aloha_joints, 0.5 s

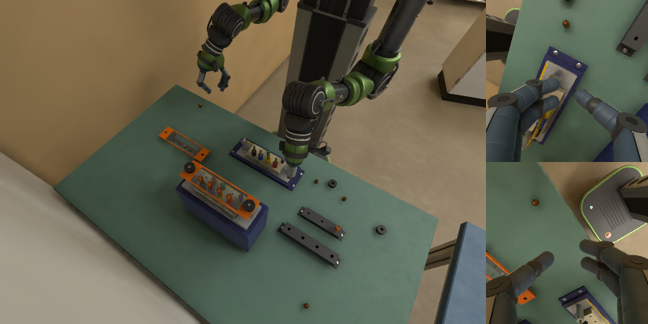R joints -5 -35 142 -23 -75 -144, 297 -241 127, 0 0 -100, -86 51 0, 30, tips 0 -24 146, 12 23 147, -12 23 147. L joints -16 -4 120 -20 -93 -150, 430 153 122, -18 1 -98, 92 34 -17, 17, tips 0 18 146, 12 -17 147, -12 -16 147. Torso joints 731. Base. Camera 825 255 763, -43 -31 -85, -56 83 -2
[-0.282, -0.063, 2.091, -0.351, -1.615, -2.624, 0.14, 0.000, 0.018, 0.146, 0.012, -0.017, 0.147, -0.012, -0.016, 0.147, -0.095, -0.604, 2.482, -0.401, -1.303, -2.520, 0.24, 0.000, -0.024, 0.146, 0.012, 0.023, 0.147, -0.012, 0.023, 0.147, 0.731, 0.000, 0.000, 0.000]

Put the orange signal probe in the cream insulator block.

[0.088, -0.004, 1.946, -0.270, -1.443, -2.759, 0.14, 0.000, 0.018, 0.146, 0.012, -0.017, 0.146, -0.012, -0.016, 0.147, -0.096, -0.604, 2.482, -0.402, -1.303, -2.520, 0.24, 0.000, -0.024, 0.145, 0.012, 0.023, 0.147, -0.012, 0.024, 0.147, 0.731, 0.000, 0.000, 0.000]
